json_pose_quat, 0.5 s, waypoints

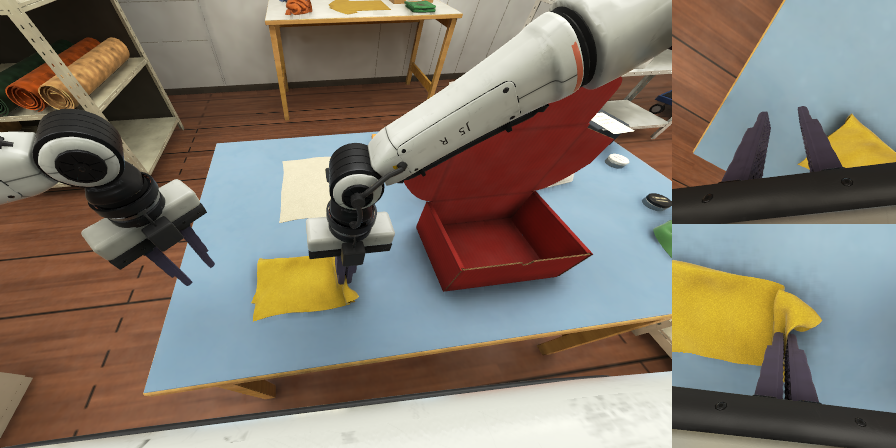R 365 -46 36, 0 2 -100, 4 -100 -2, 4. L 385 229 81, 0 0 -100, 71 -70 0, 36. Base. Head -6 52. Camera 145 -8 488, 62 -6 -78, -10 -100 0
{"right": {"position": [0.365, -0.046, 0.036], "rotation": [0.012, -1.000, -0.018, 0.000], "gripper": 0.004}, "left": {"position": [0.385, 0.229, 0.081], "rotation": [0.001, -0.923, -0.385, -0.002], "gripper": 0.036}, "base": [0.000, 0.000, 0.000], "head": [-0.099, 0.902]}

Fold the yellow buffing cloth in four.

{"right": {"position": [0.367, -0.061, 0.024], "rotation": [0.009, -1.000, -0.018, 0.001], "gripper": 0.001}, "left": {"position": [0.377, 0.210, 0.073], "rotation": [-0.002, -0.906, -0.423, 0.000]}}
